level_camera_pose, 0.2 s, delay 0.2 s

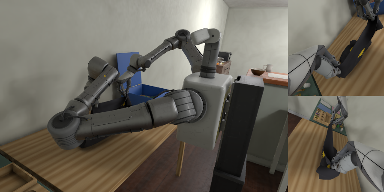R -97 376 1181, 8 100 5, -83 9 -54, 0, tips 17 43 135, 26 54 136, 5 53 135, -11 52 132. L -232 374 949, 8 99 -11, 58 -14 -81, 0, tips 17 -39 135, 26 -52 135, 5 -54 136, -11 -51 132. Base. Camera 1426, 2 31 95, 100 -7 0
R476594545508600505417509446000t500500500i500500500m500500500r500500500 L442593487508599489558486419000t500500500i500500500m500500500r500500500 B500500500

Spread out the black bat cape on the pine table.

R474590547507600504415509447000t506543475i491475486m500488493 L440590489508599489558487420000t507454476i492524487m500516491
